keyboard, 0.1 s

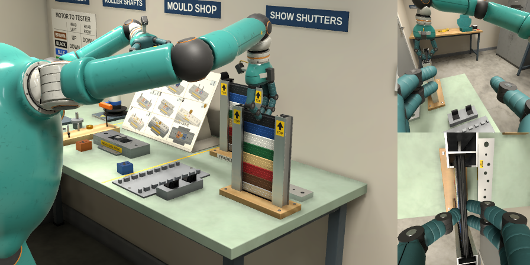R 169 398 1469, 9 99 10, 72 -13 68, 4, tips 0 -11 145, 12 10 146, -12 10 146. L -130 277 1698, 39 21 -90, -92 6 -39, 70, tips 0 44 146, 12 -43 147, -12 -43 147. Base. Camera 652, 0 29 96, 100 0 0

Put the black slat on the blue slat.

R> x4 thumb 0 -2 1 index 0 1 1 middle 0 1 1
